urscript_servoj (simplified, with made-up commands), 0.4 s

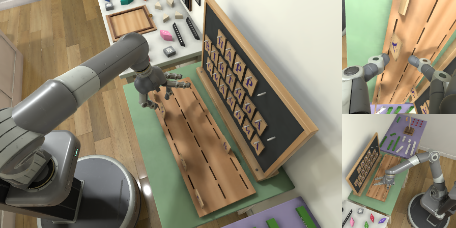R joints 27 35 80 104 -70 81 9, 525 267 131, 19 0 -98, 81 57 16, 39, tips 0 -32 176, 30 124 157, 0 30 178, -30 123 159. Torso joints 549. Base. Camera 630 -249 851, -7 53 -85, 100 0 -8
servoj([0.4700, 0.6089, 1.4020, 1.8206, -1.2153, 1.4070, 0.1605])
rq_move(190)
set_thumb([0.000, -0.032, 0.176])
set_index([0.030, 0.124, 0.157])
set_middle([0.000, 0.030, 0.178])
set_ring([-0.030, 0.123, 0.159])
set_torso([0.549])
set_base([0.000, 0.000, 0.0000])

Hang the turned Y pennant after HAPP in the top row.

servoj([0.5467, 0.5646, 1.4906, 1.9406, -1.2900, 1.3193, 0.0441])
set_ring([-0.030, 0.125, 0.156])
set_base([0.000, 0.000, -0.0003])
